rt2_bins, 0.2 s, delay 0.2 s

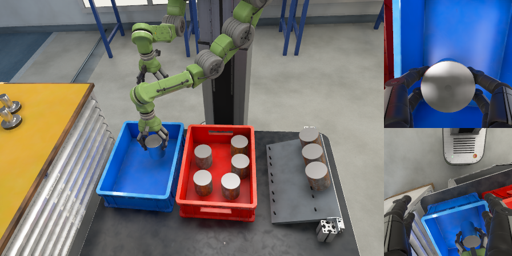R 346 -181 1006, 0 0 -100, 0 100 0, 126, tips 18 -74 147, 18 74 147, -18 74 147, -18 -74 147. L 569 -87 872, 16 9 -98, 32 -95 -3, 60, tips 19 38 146, 18 -38 146, -18 -37 146, -18 37 146. Base. Camera 1189 454 1798, -60 -34 -73, -40 91 -10

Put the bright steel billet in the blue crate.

0 128 128 128 128 128 128 0 128 128 128 128 128 128 128 128 128 128 128 128 129 128 123 128 128 128 163 128 128 128 128 128 128 128 128 128 128 128 128 128 128 128
